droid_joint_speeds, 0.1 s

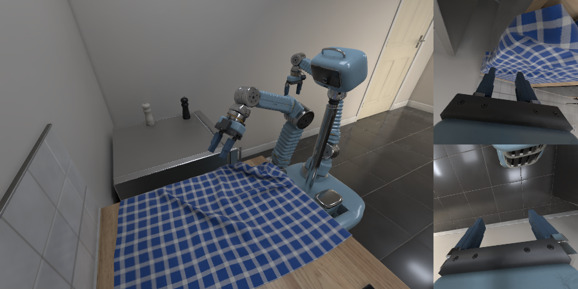R joints -12 12 16 64 -23 114 21, 425 -202 931, 0 0 -100, 0 100 0, 94. L joints 76 -36 -12 85 -22 68 20, -52 582 997, -24 66 -72, -93 -36 -2, 44. Torso joints 238. Camera -575 806 1405, 77 -33 -55, -41 -91 -4

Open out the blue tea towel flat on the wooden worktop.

[0.00, 0.00, 0.00, 0.00, 0.00, 0.00, 0.00, 0.00, 0.19, -0.39, 0.00, 0.16, -0.03, 0.50, 0.01, 0.50, 0.000]
